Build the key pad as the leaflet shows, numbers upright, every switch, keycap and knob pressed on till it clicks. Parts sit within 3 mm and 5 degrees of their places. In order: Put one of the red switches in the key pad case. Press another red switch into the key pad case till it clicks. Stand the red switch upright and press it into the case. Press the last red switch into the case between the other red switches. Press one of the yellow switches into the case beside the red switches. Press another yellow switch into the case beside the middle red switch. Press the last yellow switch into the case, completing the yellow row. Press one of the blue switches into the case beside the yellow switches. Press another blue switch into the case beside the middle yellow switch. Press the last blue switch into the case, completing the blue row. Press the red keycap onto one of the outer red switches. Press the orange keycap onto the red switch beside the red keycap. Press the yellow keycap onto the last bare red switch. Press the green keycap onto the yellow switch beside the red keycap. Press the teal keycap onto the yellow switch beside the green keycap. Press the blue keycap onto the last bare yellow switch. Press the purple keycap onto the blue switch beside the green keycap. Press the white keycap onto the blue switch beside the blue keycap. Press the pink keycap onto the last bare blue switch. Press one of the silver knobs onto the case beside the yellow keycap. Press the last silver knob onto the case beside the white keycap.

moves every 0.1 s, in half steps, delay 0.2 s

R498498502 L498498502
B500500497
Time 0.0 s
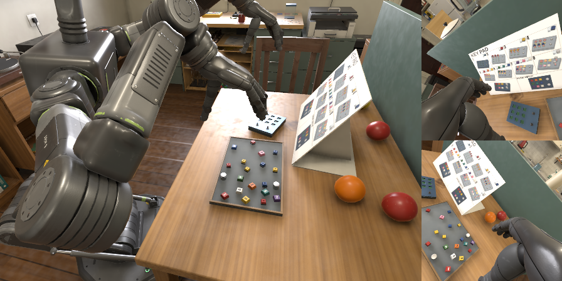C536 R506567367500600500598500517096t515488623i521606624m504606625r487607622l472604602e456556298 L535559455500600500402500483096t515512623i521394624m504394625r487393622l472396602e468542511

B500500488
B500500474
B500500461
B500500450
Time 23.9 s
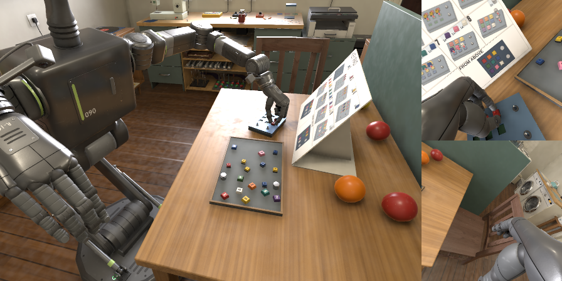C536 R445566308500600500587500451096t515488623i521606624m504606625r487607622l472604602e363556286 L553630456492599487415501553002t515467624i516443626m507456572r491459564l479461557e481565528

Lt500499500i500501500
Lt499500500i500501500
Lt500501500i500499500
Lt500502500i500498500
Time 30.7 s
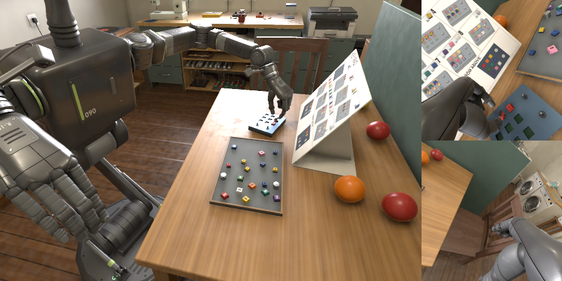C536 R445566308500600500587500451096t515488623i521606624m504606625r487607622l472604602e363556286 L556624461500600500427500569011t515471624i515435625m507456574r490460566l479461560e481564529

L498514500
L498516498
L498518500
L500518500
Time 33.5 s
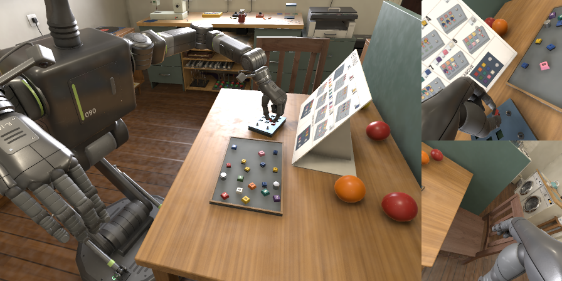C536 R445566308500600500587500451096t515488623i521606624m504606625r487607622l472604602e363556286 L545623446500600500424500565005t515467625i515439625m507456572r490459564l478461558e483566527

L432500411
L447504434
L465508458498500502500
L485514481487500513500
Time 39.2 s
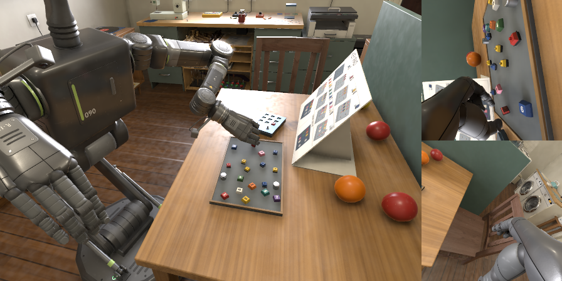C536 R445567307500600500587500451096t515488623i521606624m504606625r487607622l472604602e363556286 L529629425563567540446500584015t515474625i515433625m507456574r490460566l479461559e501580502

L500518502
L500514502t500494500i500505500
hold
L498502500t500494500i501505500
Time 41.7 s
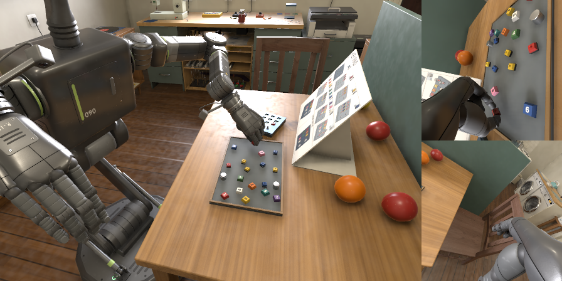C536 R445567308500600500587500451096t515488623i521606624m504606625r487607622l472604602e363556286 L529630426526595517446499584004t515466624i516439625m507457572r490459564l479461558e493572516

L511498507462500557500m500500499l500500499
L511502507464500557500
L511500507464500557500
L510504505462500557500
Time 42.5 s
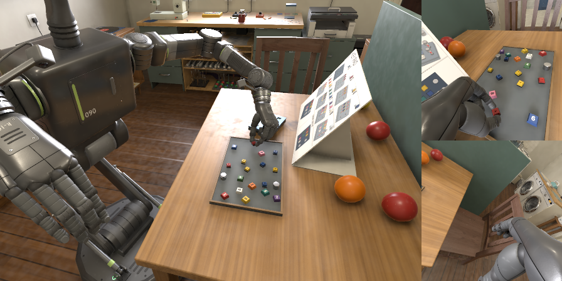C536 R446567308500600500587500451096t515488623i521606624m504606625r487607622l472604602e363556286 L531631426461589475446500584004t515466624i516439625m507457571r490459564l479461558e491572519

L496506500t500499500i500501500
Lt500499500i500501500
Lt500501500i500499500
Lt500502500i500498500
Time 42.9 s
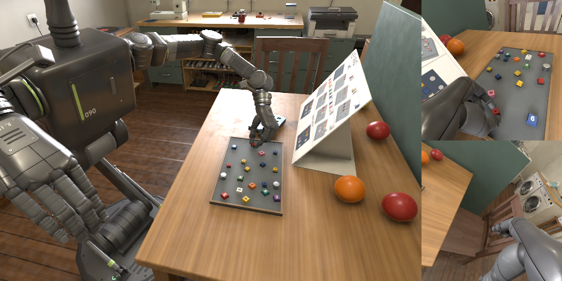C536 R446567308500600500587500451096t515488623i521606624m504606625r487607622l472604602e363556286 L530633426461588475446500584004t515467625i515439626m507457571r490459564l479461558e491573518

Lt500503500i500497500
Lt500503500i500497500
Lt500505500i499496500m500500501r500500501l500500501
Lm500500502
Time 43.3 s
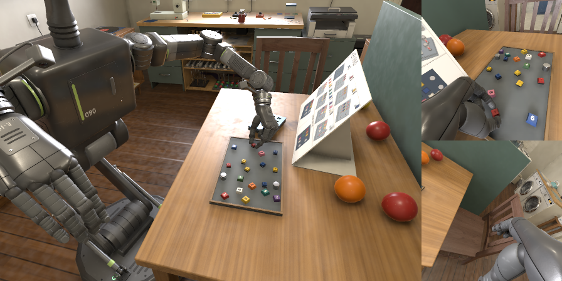C536 R446567308500600500587500451096t515488623i521606624m504606625r487607622l472604602e363556286 L530633426461588475446500584008t515469625i516436626m507457571r490459564l479461558e491573518

Lr500500502l500500502
Li500499500m499500502
Li500499500
hold
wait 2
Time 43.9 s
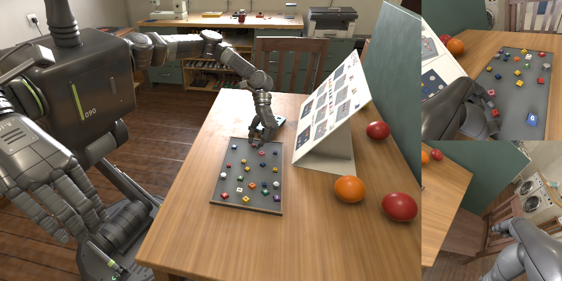C536 R446567308500600500587500451096t515488623i521606624m504606625r487607622l472604602e363556286 L530633426461588475446500584014t515473625i515433626m506457574r490459566l478461560e491572518

L500490500
L500478500
L498472500505500492500
L494474498515500479500
L490480497524500466500
L490482495525500460500
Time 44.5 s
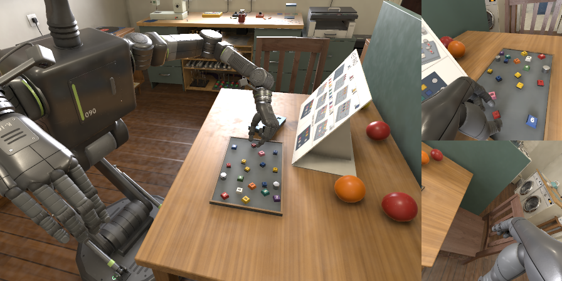C536 R446567308500600500587500451096t515488623i521606624m504606625r487607622l472604602e363556286 L531630426463590477446500584014t515473625i515433626m506457574r490459566l478461560e490571519

L492482495527500458500
L492484495527500458500
L494486496522500464500
hold
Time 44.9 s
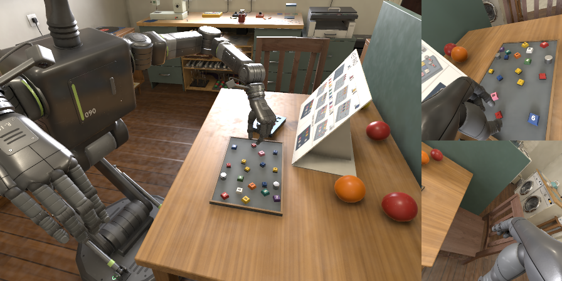C536 R445567308500600500587500451096t515488623i521606624m504606625r487607622l472604602e363556286 L530627426488599493446499584014t515473625i515433626m506457574r490459566l478461560e490568520

hold
hold
L500498500500500500500
L498500500t500499500i500501500
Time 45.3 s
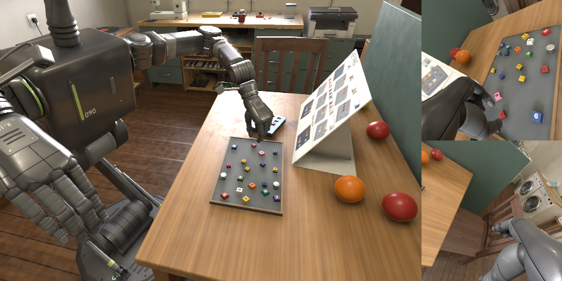C536 R446567308500600500587500451096t515488623i521606624m504606625r487607622l472604602e363556286 L530626426500600500446500584014t515473625i515433626m506457574r490459566l478461560e491568520

L498510500500502500500t500497499i500503499m500500499r500500499l501500499
L498522498t500498500i500502500m500499500r500501500l501500500
L498532500500502500500
L498534500t500498500i500501500m500500501
L498524502t500495500i500505500
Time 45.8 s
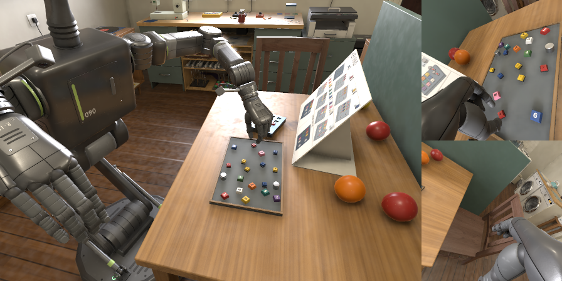C536 R445567308500600500587500451096t515488623i521606624m504606625r487607622l472604602e363556286 L530629425500600500447500585011t515471624i515435625m506456574r490460565l479461559e491569519

L500510500
Lt500496500i500505500
Lt500496500i500505500
Lt500496500i501505500
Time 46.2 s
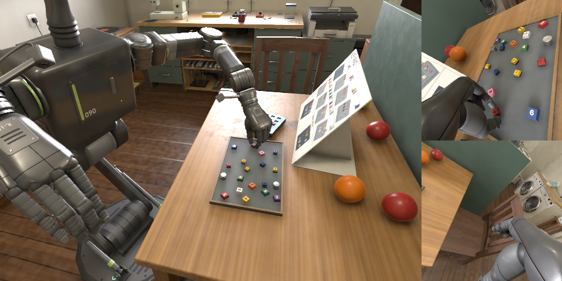C536 R446567308500600500587500451096t515488623i521606624m504606625r487607622l472604602e363556286 L530633425500600500447500585005t515467624i515439626m506457575r490460566l479461559e491570519

Lt500498499i500502499m500500499
Lm500500498r500500499l500500499
hold
L498496500m500500498r500499498l500500498
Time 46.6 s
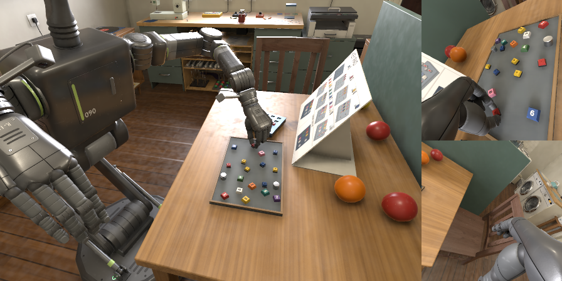C536 R445567308500600500587500451096t515488623i521606624m504606625r487607622l472604602e363556286 L530633425500600500447500585002t515466625i516441626m506456574r490460566l479461559e491570519

L498490500
L500474502
L507462510500496500500m500500499
L525456536500488500500
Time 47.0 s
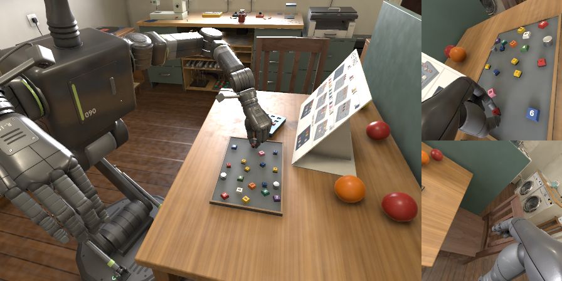C536 R446567308500600500587500451096t515488623i521606624m504606625r487607622l472604602e363556286 L530632425500600500447500585002t515466624i516441625m506456572r490459564l479461558e491570519

L547462565500482500500t501499500
L569472595500476500500
L582484610500472500500
L589492618500470500500
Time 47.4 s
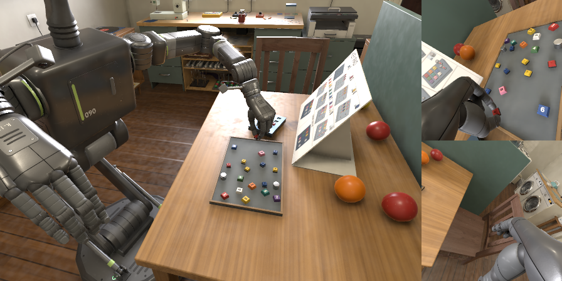C536 R445567308500600500587500451096t515488623i521606624m504606625r487607622l472604602e363556286 L536625433500600500440500580003t515466624i516441625m506456572r490459564l479461557e486566524

L588496616500470500500
L580500609500472500500
L569504593502476498500
L545516563502482498500
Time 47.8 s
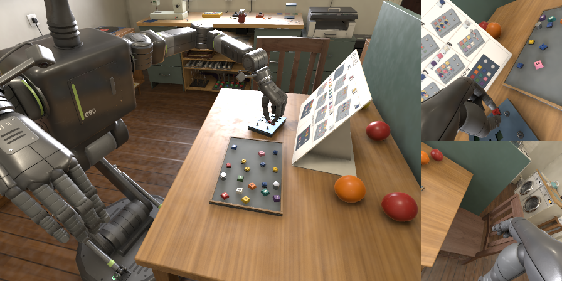C536 R445566308500600500587500451096t515488623i521606624m504606625r487607622l472604602e363556286 L552623455499600499426500567003t515466624i516441625m506456572r490459564l479461557e481564528

L524524534t500498500
L507520512500496500500
hold
hold
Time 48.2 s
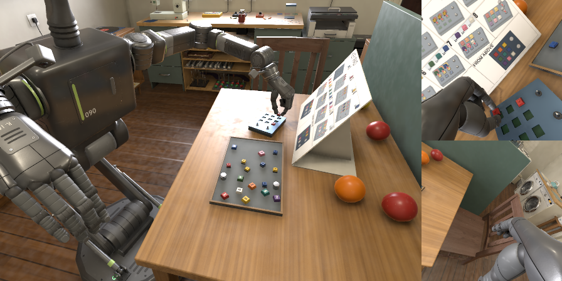C536 R446566308500600500587500451096t515488623i521606624m504606625r487607622l472604602e363556286 L561627467500600500419500559003t515466624i516441625m506456572r490459564l479461557e481565529

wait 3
L500496498
hold
hold
Lt499498499
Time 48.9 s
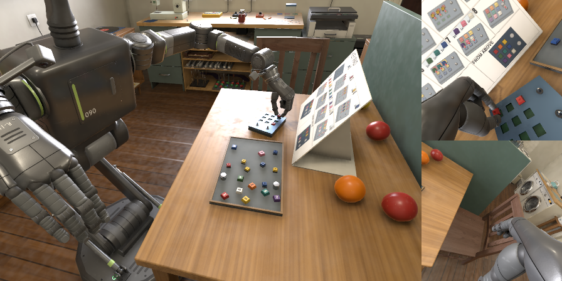C536 R446566308500600500587500451096t515488623i521606624m504606625r487607622l472604602e363556286 L561627466500600500419500559003t515466625i516441625m506456572r490459564l479461557e481565528

hold
hold
L498504500
L498510502t501498500
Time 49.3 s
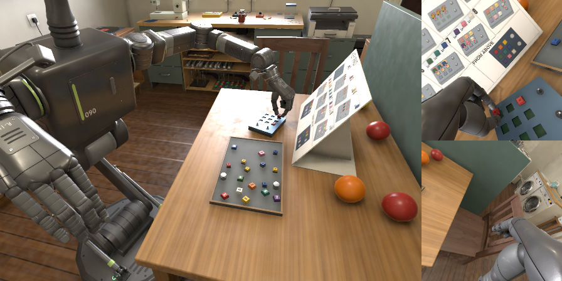C536 R446566308500600500587500451096t515488623i521606624m504606625r487607622l472604602e363556286 L561627466500600500419500559002t514466624i516441625m506456572r490459564l479461557e481565528

L498512502
L498508502
L498504500
hold
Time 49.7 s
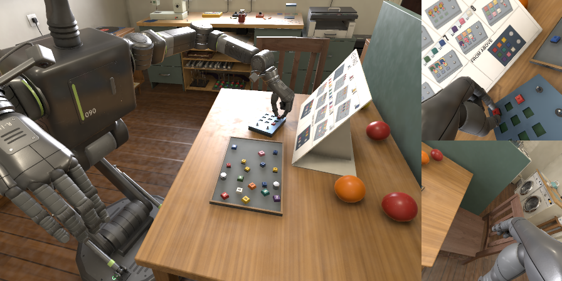C536 R446566308500600500587500451096t515488623i521606624m504606625r487607622l472604602e363556286 L561630467500600500419500559002t515466625i516441625m506456572r490459564l479461557e481565528

hold
Lt500499500i500501500
Lt500501500i500501500
Li500499500
Lt500502500i500498500
Lt500503500i500497500
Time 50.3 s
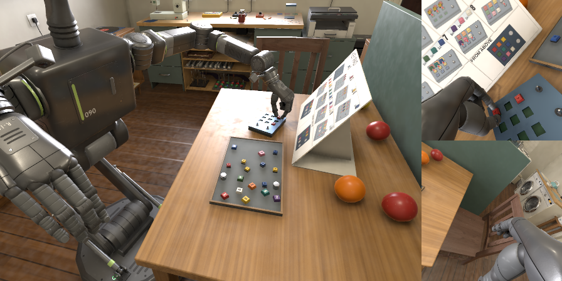C536 R445566308500600500587500451096t515488623i521606624m504606625r487607622l472604602e363556286 L561630467500600500419500559002t515466625i516441625m506456572r490459564l479461557e481565528

Li499497500
Lt500503500i499497500
Lt500503500i499497500
L498494500t500503500i499497500
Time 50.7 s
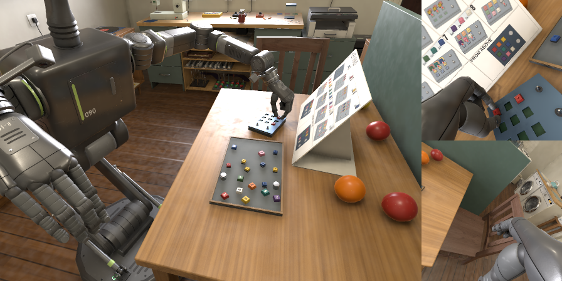C536 R445566308500600500587500451096t515488623i521606624m504606625r487607622l472604602e363556286 L561630467500600500419500559005t515467624i515439625m506456572r490459564l479461557e481565528

L498482500
L500476498t500496501i500502501m500500503r500501502l500500502
L502480496t500495500
L502490496t500495500i500504500
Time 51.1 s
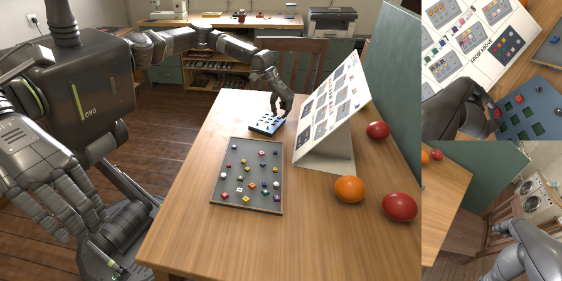C536 R446566308500600500587500451096t515488623i521606624m504606625r487607622l472604602e363556286 L561628467500600500419500559008t515469624i515437625m506456572r490460564l479461558e481565529

L502496498t500494500i501506500
Li501506500
Lt500495500i501505500
Lt500494500i501506500
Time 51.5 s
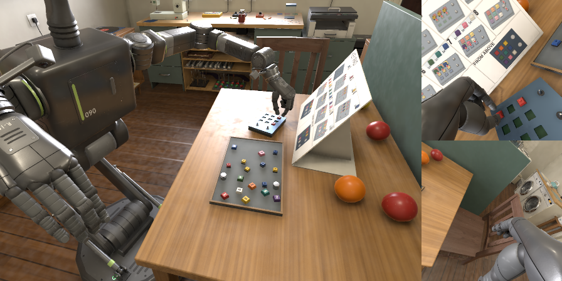C536 R446566308500600500587500451096t515488623i521606624m504606625r487607622l472604602e363556286 L561627466500600500419500559000t515462625i516443626m506456575r490460566l479461559e481565528

Lt500497499i500503499m500500499
Lt500497499i500504499m500500498r500499499l500500499
L498500500t500497499
L498502500m500500498r500499498l500500498
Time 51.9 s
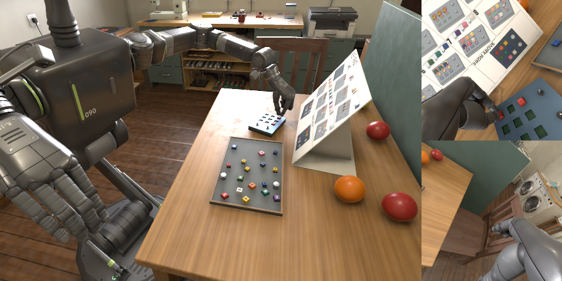C536 R446566308500600500587500451096t515488623i521606624m504606625r487607622l472604602e363556286 L561627466500600500419500559000t515459625i516447626m506456574r490460565l479461559e481565528

L498508500
L500512502
L500516502
L498520502
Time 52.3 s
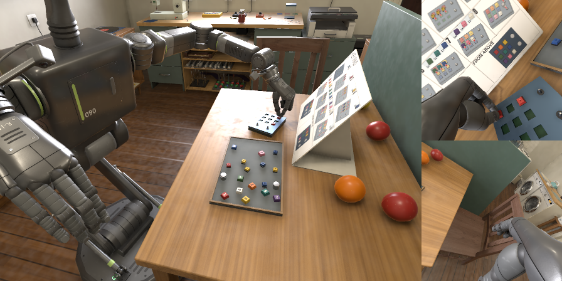C536 R445566308500600500587500451096t515488623i521606624m504606625r487607622l472604602e363556286 L561628466500600500419500559000t514459625i516447626m506456572r491459564l478461557e481565528

L498522502
L498522502
Lt502498499
L500520502
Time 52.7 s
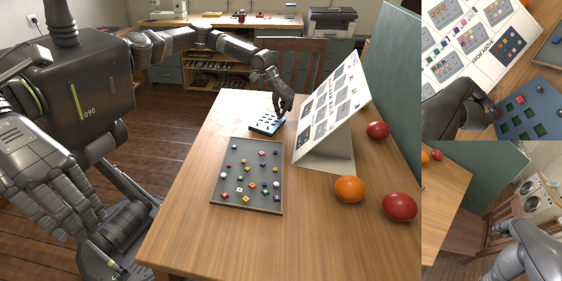C536 R445566308500600500587500451096t515488623i521606624m504606625r487607622l472604602e363556286 L561629467501600499419501559000t514458624i516448626m506456572r491459564l478461557e481565528

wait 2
L498500498t501499500i500501500
L496482494502502502500t500499500i500499500
L487464481500508500500t500501500
L473454464500516498500t500502500i500498500
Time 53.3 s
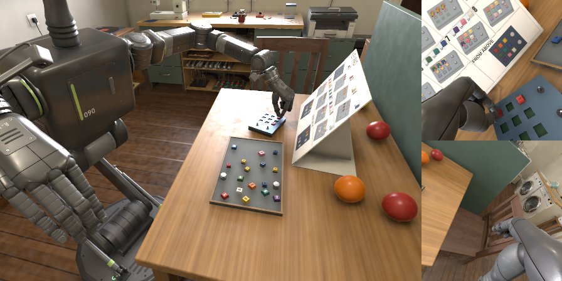C536 R445567308500600500587500451096t515488623i521606624m504606625r487607622l472604602e363556286 L561628467500600500419500559000t514459624i516447626m506456572r491459564l478461557e481565528

L447460436500526500500t500507500i499494500m500500501r500500501l500500501
L424476411500536500500t501512500i499489500m500500502r500500502e508494495
L410486392500542500500i499490500l500500502e515496489
L408492388500546500500
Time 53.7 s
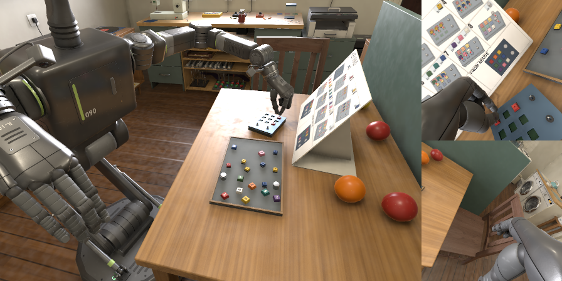C536 R445566308500600500587500451096t515488623i521606624m504606625r487607622l472604602e363556286 L554622458500600500427500568000t514462624i516444625m506456572r491459564l478461558e481564528

L406496386500546502500
L406498386500546502500
L404500387500546500500
L406500388498546500500
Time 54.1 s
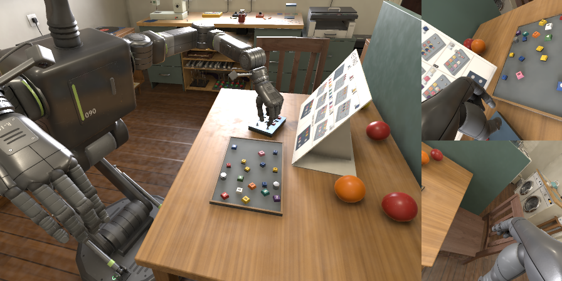C536 R445566308500600500587500451096t515488623i521606624m504606625r487607622l472604602e364556286 L537621437500600500450500587010t515471624i515436626m506456574r491459566l478461559e487565524

L406504388498546500500e552516438
L408508388500544502500e557516426
L415514398500540500500
L426520413500534500500
